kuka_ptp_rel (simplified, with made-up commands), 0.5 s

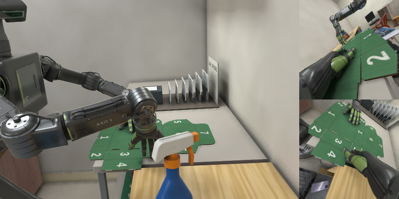R joints 72 43 -62 67 94 -89 -57, 540 -281 849, -10 -20 -97, 18 96 -22, 19, tips 69 88 87, 31 119 116, 6 125 124, -20 120 117, -43 99 104. L joints 52 48 -70 94 121 -36 -65, 473 74 780, 10 -45 -89, -23 86 -46, 33, tips 69 -88 84, 32 -131 107, 6 -141 113, -21 -133 109, -47 -112 94. Torso joints 330. Base. Camera 606 -1010 1272, -4 96 -29, 100 3 -7

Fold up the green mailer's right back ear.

R: PTP_REL {A1 -1.25, A2 1.63, A3 2.73, A4 0.62, A5 3.34, A6 0.98, A7 -1.19}
R: GRIP(24.6)
R: SET_middle({middle_x -1.0, middle_y 1.8, middle_z -1.3})
L: GRIP(42.6)
L: SET_thumb({thumb_x -0.6, thumb_y 0.2, thumb_z 0.2})
L: SET_index({index_x 1.3, index_y -0.3, index_z 1.0})
